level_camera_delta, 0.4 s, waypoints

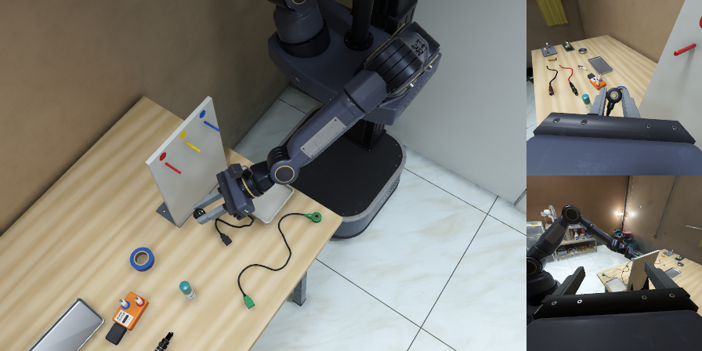R -160 835 1039, 32 19 -93, -92 -16 -35, 110. L -202 1091 513, -86 40 -31, -31 7 95, 27. Camera 2121, -5 87 49, 100 5 0

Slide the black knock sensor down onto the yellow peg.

R500500500500500500500 L508473523500526543473
